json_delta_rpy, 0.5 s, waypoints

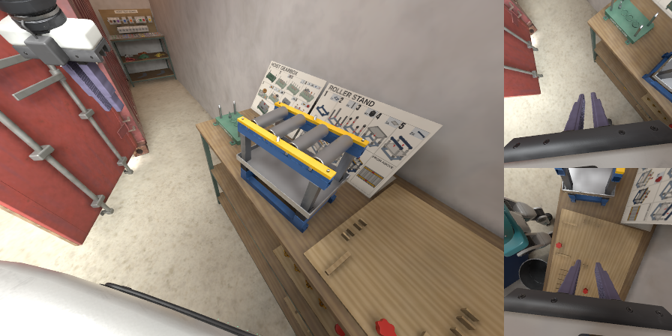R 380 -341 344, 0 0 -100, 81 -59 0, 35. L 446 464 345, 26 15 -96, 31 -95 -6, 16. Base. Head 15 45. Camera 148 22 530, 68 19 -71, 27 -96 0

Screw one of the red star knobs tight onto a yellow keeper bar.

{"right": {"position": {"x": -0.6, "y": -1.1, "z": 0.0}}, "left": {"position": {"x": 0.5, "y": -1.2, "z": 0.7}, "rotation": {"roll": 0.1, "pitch": 0.0, "yaw": 0.0}}, "base": {"forward": 0.0, "left": 0.0, "turn_left": -16.0}}
